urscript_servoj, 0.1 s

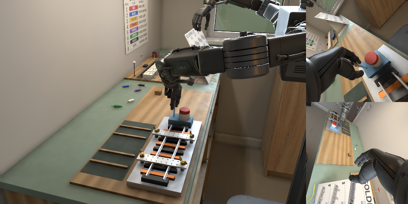R joints 124 81 -106 106 118 -74 -30, 448 -331 304, 0 0 -100, 57 82 0, 36, tips 12 15 104, 18 64 105, 3 65 105, -11 64 102, -23 66 92. L joints 95 59 -110 105 115 -50 -62, 472 194 100, 9 7 -99, 4 100 7, 19, tips 13 -23 104, 20 -55 106, 6 -55 105, -8 -34 55, -18 -33 50. Torso joints 751. Base. Camera 283 1076 514, 27 -87 -41, -96 -29 0
servoj([2.1714, 1.4197, -1.8479, 1.8436, 2.0643, -1.2882, -0.5246]) # right
rq_move(140) # right
set_thumb([0.012, 0.015, 0.104]) # right
set_index([0.018, 0.064, 0.105]) # right
set_middle([0.003, 0.065, 0.105]) # right
set_ring([-0.011, 0.064, 0.102]) # right
set_little([-0.023, 0.066, 0.092]) # right
servoj([1.6524, 1.0252, -1.9201, 1.8240, 2.0107, -0.8728, -1.0738]) # left
rq_move(193) # left
set_thumb([0.013, -0.023, 0.104]) # left
set_index([0.020, -0.055, 0.106]) # left
set_middle([0.006, -0.055, 0.105]) # left
set_ring([-0.008, -0.034, 0.055]) # left
set_little([-0.018, -0.033, 0.050]) # left
set_torso([0.751])
set_base([0.000, 0.000, 0.0000])

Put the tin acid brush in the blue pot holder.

rq_move(42) # right
set_thumb([0.012, -0.003, 0.104]) # right
set_index([0.018, 0.081, 0.105]) # right
set_middle([0.003, 0.082, 0.105]) # right
set_ring([-0.011, 0.079, 0.102]) # right
set_little([-0.023, 0.081, 0.089]) # right
servoj([1.7007, 1.0335, -1.8933, 1.8463, 2.0238, -0.9247, -1.0328]) # left
rq_move(192) # left
set_middle([0.005, -0.056, 0.105]) # left
set_ring([-0.008, -0.034, 0.056]) # left
set_base([0.000, 0.000, -0.0002])
